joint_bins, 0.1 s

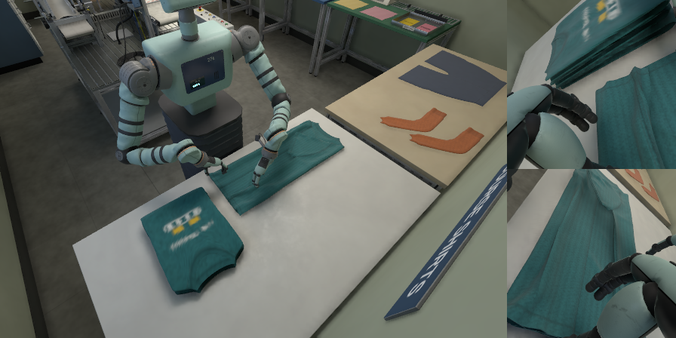R joints 5 33 -22 128 80 -98 6, 307 -142 84, -4 -3 -100, 39 92 -4, 52, tips 12 7 104, 18 72 105, 3 72 105. L joints 43 17 -40 89 75 -86 10, 457 -18 94, -5 3 -100, -39 92 5, 52, tips 13 -7 104, 18 -72 106, 3 -72 105. Torso joints 316. Base. Camera 917 -426 928, -48 39 -78, 63 78 0

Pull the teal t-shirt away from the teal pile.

131 129 126 124 134 129 117 185 128 128 128 128 128 128 128 129 128 133 122 127 115 133 132 112 185 128 129 128 128 128 128 128 127 128 128 128 128 128
